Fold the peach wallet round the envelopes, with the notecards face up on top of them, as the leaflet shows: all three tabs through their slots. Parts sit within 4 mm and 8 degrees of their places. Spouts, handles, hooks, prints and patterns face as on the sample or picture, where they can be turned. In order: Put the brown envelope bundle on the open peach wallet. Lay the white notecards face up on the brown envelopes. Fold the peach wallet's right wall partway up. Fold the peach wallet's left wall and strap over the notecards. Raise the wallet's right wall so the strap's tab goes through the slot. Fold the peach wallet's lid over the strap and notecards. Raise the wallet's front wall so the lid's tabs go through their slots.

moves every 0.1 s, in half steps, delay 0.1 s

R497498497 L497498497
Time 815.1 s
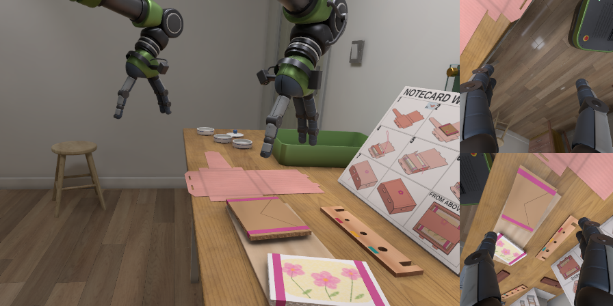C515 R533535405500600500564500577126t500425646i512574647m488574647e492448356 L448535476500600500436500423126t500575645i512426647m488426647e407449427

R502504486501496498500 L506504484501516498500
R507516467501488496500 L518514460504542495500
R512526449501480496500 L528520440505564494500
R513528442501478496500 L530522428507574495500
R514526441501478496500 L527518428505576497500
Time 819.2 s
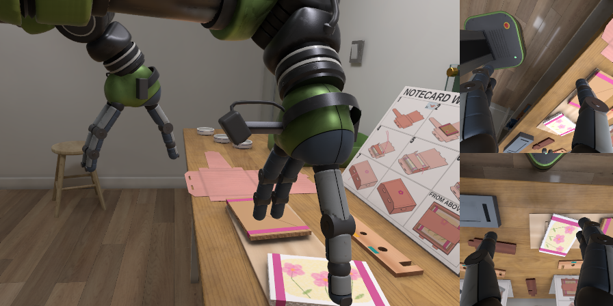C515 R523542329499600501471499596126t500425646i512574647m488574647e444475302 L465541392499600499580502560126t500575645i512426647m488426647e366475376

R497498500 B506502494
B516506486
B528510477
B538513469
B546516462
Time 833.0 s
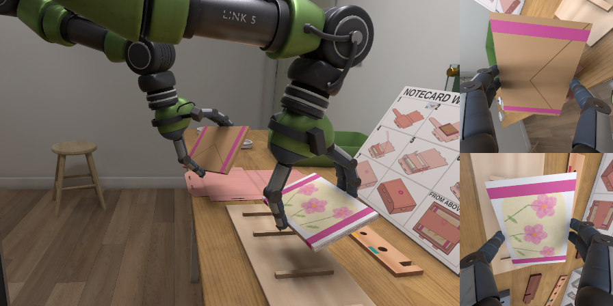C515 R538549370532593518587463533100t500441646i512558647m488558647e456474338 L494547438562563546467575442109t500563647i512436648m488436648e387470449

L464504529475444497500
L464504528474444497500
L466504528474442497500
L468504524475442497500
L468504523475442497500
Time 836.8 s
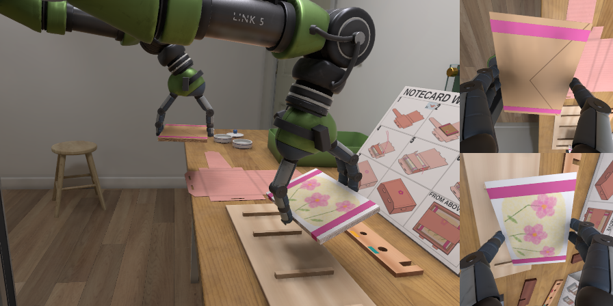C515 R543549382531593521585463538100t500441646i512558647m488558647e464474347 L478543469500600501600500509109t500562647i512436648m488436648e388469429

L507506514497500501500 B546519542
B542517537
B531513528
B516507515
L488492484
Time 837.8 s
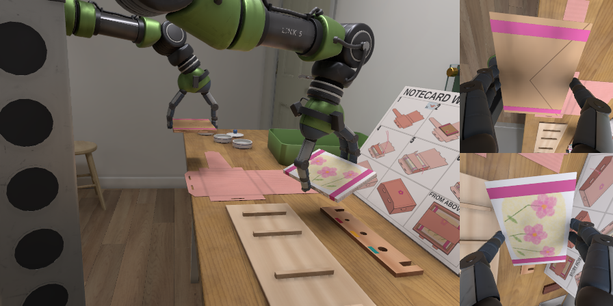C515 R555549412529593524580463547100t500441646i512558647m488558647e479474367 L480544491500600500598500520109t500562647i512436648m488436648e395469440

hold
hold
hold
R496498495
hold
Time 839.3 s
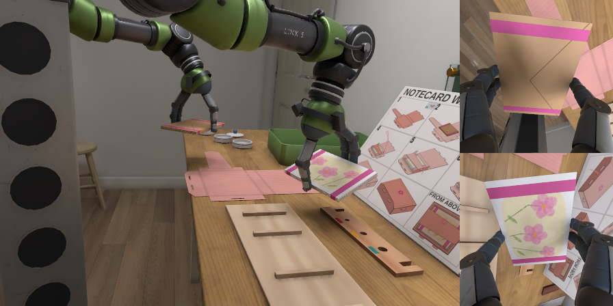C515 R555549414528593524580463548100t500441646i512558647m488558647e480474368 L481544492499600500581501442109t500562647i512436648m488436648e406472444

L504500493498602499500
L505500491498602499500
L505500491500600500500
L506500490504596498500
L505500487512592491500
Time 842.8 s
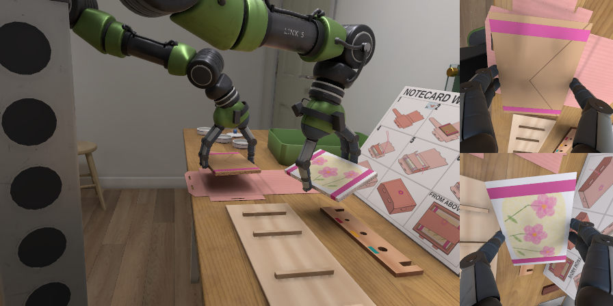C515 R555549413528593524580463548100t500441646i512558647m488558647e480474367 L506561460499600500595501530109t500562646i512436647m488436647e409474462

hold
hold
hold
hold
L497522501499506502500
L499544502498510503500
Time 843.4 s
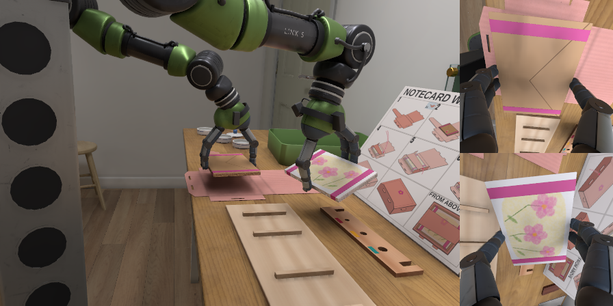C515 R555549413528593524580463548100t500441646i512558647m488558647e480474367 L507562459500600500597500526109t500562646i512436647m488436647e409474462

L500548500499510502500
L500534500
L498518499
L498506499500500500500
L498500499
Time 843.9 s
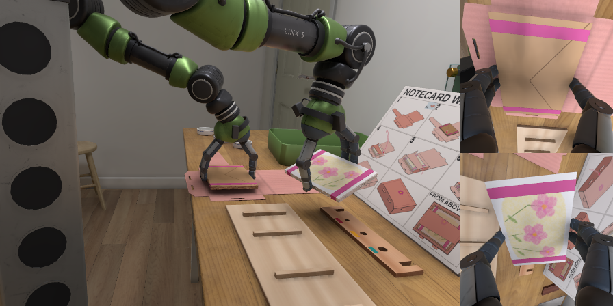C515 R555549413528593524580463548100t500441646i512558647m488558647e480474367 L507570459498600499598502521109t500562646i512436647m488436647e413475461

hold
hold
L498504499
L498510499t500491502i500508502m500508502
Lt500497501i500503501m500503501
Lt500501500i500499500m500499500
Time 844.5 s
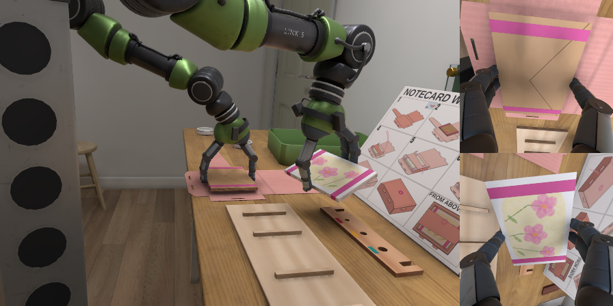C515 R555549413528593524580463548100t500441646i512558647m488558647e480474367 L506571459498600499598502521110t500562646i512435647m488435647e414475461

Lt500502500i500498500m500498500
Lt500503500i500497500m500497500
L500500500t500503500i500497500m500497500
Li500499500m500499500
Lt500502500
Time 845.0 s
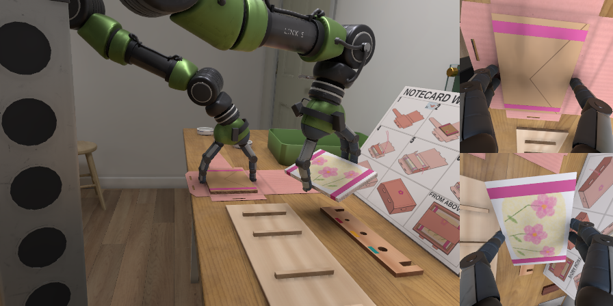C515 R555549413528593524580463548100t500441646i512558647m488558647e480474367 L507571459499600499598502521117t500566646i512431647m488431647e414475461

L498500499t500502500i500501500
hold
R494496503
R472488525497506505500 L498498499
R446482550494510510500 L500490500
R426484568492514514500 L500470500
R418490575492514514500 L498452503500498500500t500502499i500499500m500499500
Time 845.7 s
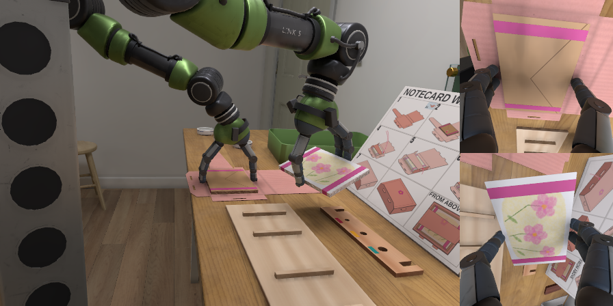C515 R551548417527594521582466546100t500441646i512558647m488558647e480474366 L507571459499600499598502521118t500567646i512432647m488432647e414475461

R414496578492514514500 L492448518496488500500t500498501i500502501m500502501
R413498579494514515500 L484458539490474501500t500499499i500502499m500502499
R413498579493516517500 L480470563486458501500t500498500i500501500m500502500
R415498580493516517500 L474480577481446501500t500494501i500504501m500504501
R416502579493514517500 L471486587479440500500t500499500i500501500m500501500
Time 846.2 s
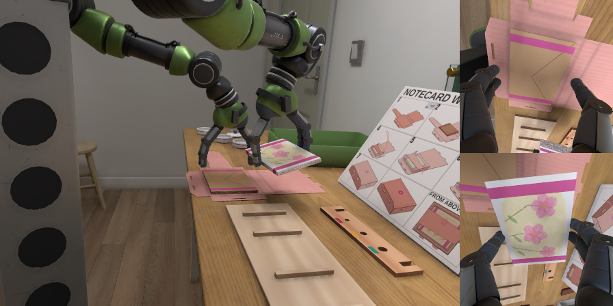C515 R532547435518598512590478537100t500441646i512558647m488558647e487475367 L505561465499600494594503534115t500566646i512434647m488434647e408474460

R417506577494514515500 L472488590479438500500t500497500i500503500m500503500
R422520573494514515500 L470490589481438501500t500500499i500500499m500501499
R427538567493516517500 L470488589480440502500t500498499i500503499m500503499
R436560560493516517500 L470488589480440502500t500497499i500503499m500503499
R445570552494514515500 L470488589481440501500t500496500i500504500m500504500
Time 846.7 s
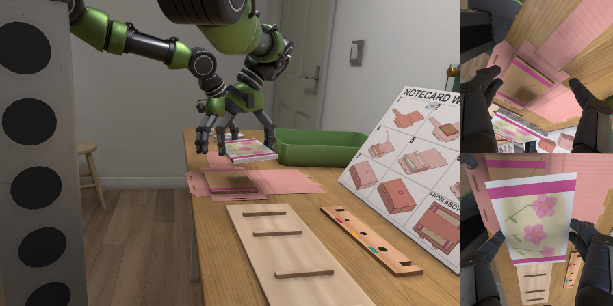C515 R512552453507600503596493526100t500441646i512558647m488558647e495475380 L498558487506597476564515576107t500562646i512438647m488438647e409474454

R463554532497510510500 L470490589481438501500t500495500i500505500m500505500
R483526513 L471488587481438501500t500495500i500505500m500505500
L471488587478438501500t500496500i500505500m500505500
L469488586480440502500t500495500i500505500m500505500
R499498497500500500500 L469488586480440502500t500495500i500505500m500505500
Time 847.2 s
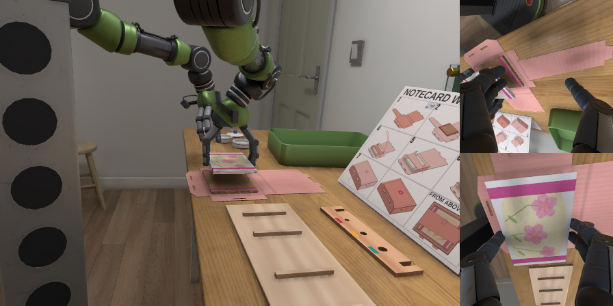C515 R506560459501600500598499521100t500441646i512558647m488558647e497475386 L492556506519592467526528592095t500556646i512444647m488444646e415475453

L472488581481442501500t500499500i500501500m500501500
L480492555487460502500t500494500i500505500m500505500
Lt500497500i500502500m500502500
Lt500492500i500506500m500506500
Lt500501500i500501500m500501500
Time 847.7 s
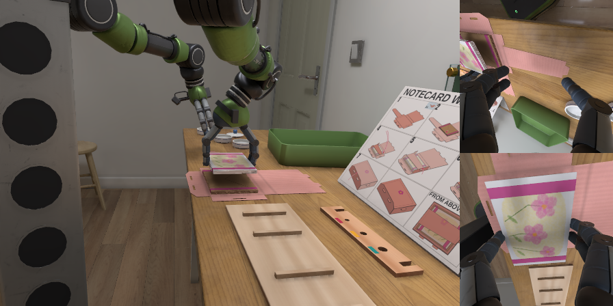C515 R506560459501600500598499521100t500441646i512558647m488558647e497475386 L487554521531588464491540591082t500549646i512450647m488450646e421475458

L499498497
Lt500504500i500498500m500498500
hold
L501498498i500499500
L503498499
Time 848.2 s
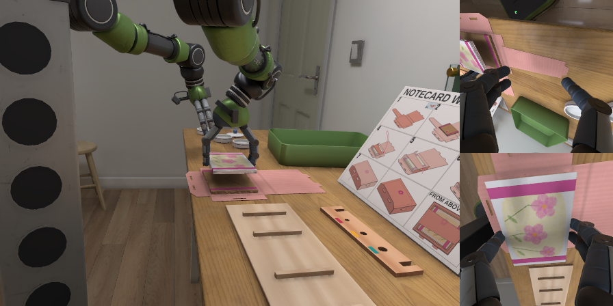C515 R506560459501600500598499521100t500441646i512558647m488558647e497475386 L487554521531588465491540591083t500551646i512450647m488450646e421475458

hold
hold
hold
R499520497 L500504475t500498500i500502500m500502500
R499540497 L503508454t500497500i500503500m500503500
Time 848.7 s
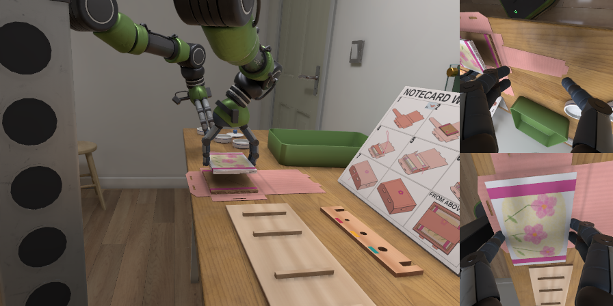C515 R506560459501600500598499521100t500441646i512558647m488558647e497475386 L488554521531588465491540591083t500551646i512450647m488450646e422475458

R499544497 L505512438i500503500m500504500
R499532497 L505514438t500497500i500503500
R499516497 L505514438t500492500i500506500m500506500
L506514437t500495497i500505497m500505496
L506512437t500495495i500505495m500505495
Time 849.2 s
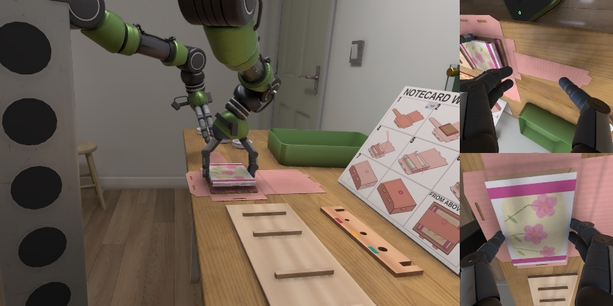C515 R506568459501600500598499521100t500441646i512558647m488558647e498474389 L489557508530589465491539592071t500544646i512456646m488456646e416475453

L506512437t500498499i500502500m500502500
L506512437t500499496i500502496m500502496
L506514437t500498500i500502500m500502500
L507514439t500494499i500505499m500505499
L505514438t500496493i500504493m500504493
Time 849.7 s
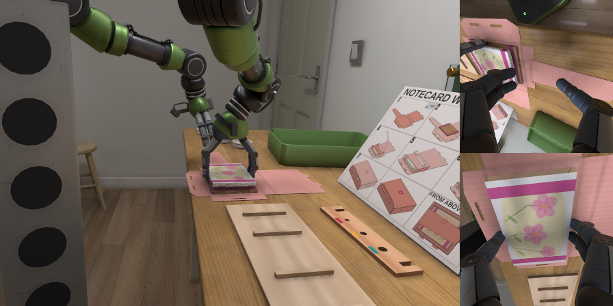C515 R506568459501600500598499521100t500441646i512558647m488558647e498474389 L491560494531589465491539592062t500540641i512461642m488461642e410474451

L505512438t500498493i500503493m500503493
L506512437t500499493i500501493m500501493
L506514437t500497493i500502493m500503493
L504514440t500496495i500504495m500504495
L502508460t500499500i500501500m500501500
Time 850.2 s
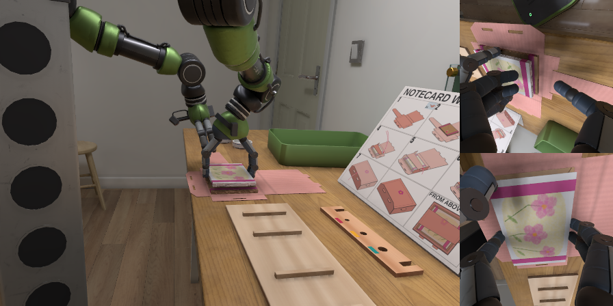C515 R506568459501600500598499521100t500441646i512558647m488558647e498474389 L493564480531589465491539592050t500534632i512467632m488468632e404473452

Lt500495498i500503499m500503499
Lt500499499i500501499m500502499
Lt500496498i500503498m500504498
Lt500501500i500500499m500499500
R499500497 L499500497t500501500m500499500
R499504497 L498508496
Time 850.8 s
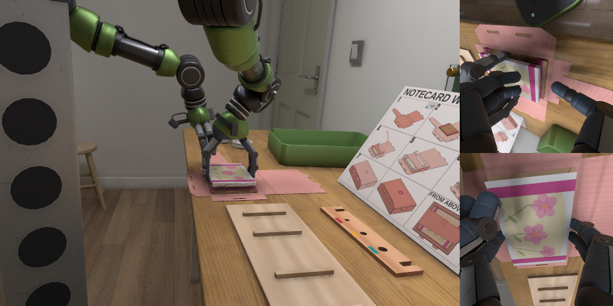C515 R506568459501600500598499521100t500441646i512558647m488558647e498474389 L493564476531588465491540591043t500531630i512470630m488471630e403473453

R499510497500498500500t500512501i500489501m500492500 L496518495
R498508499t500504500i500496500m500497500 L498524496
Rt500499500i500501500m500501500 L499524497
Rt500498500i500502500m500502500 L498522499
Rt500497500i500503500m500503500 L498520499
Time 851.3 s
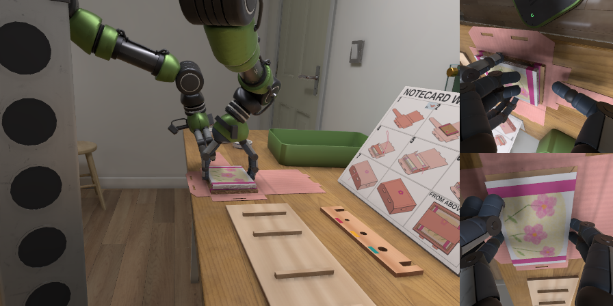C515 R506569459501600500598499522104t500439645i512560646m488560646e498474390 L493569476531588465491540591045t500532630i512469630m488470630e405473454

Rt500496500i500504500m500504500 L497518498501498498500
Rt500494500i500507500m500507500 L497516498
Rt500495500 L497514498
L495514497
hold
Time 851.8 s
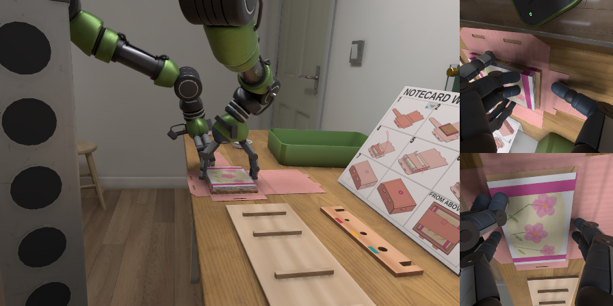C515 R506569459501600500598499522118t500432645i512567646m488567646e498474390 L492572476532588466491539592043t500529628i512469630m488470630e406473454

Lt500503502
Lt500504503
Lt500505503
hold
Lt500506504
R499504497 Lt500507504
R501510498
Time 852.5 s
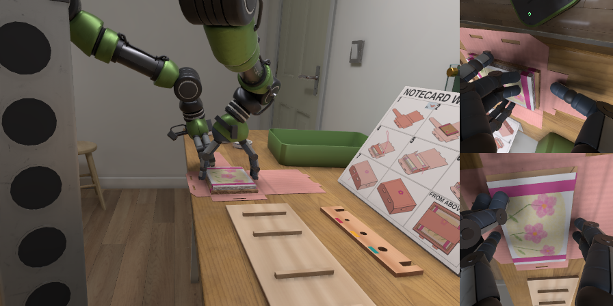C515 R506570459501600500598499522118t500432645i512567646m488567646e498474390 L492572476532589466491538592042t500529628i512469630m488470630e406473454

R504510500 Lt500508504
R508504502 Lt500508505
R511500501
R511498501 Lt500509505
hold
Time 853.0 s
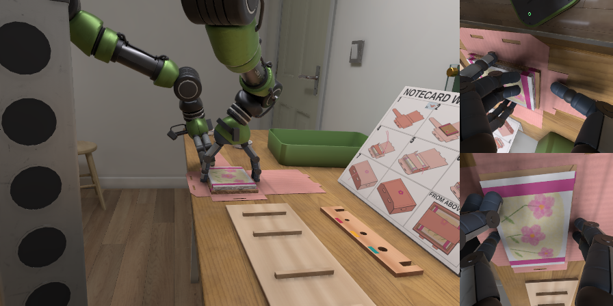C515 R508571459501600500598499522119t500431645i512567646m488567646e499474391 L492572476532589467491538592042t500529629i512469630m488470630e405473454

Lt500510504
hold
Lt500511504
hold
R500498500 Lt500511504
R498490499 Lt500512504
R497480498
R497474494
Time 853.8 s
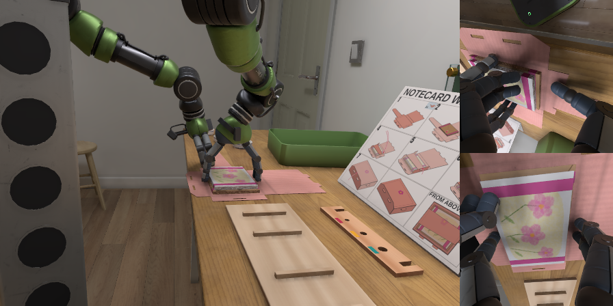C515 R508570459501600500598499522119t500431645i512567646m488567646e499474391 L492572476532589467491538592043t500530629i512469630m488470630e405473454

R498472487 Lt500513504
R497468485502496501500 Lt500513505
R497464485502490501500t500503500i500497500m500497500
R496472486502474504500t500505501i500496501m500496501 Lt500513505
R495484485504460505500t500503500i500497500m500497500
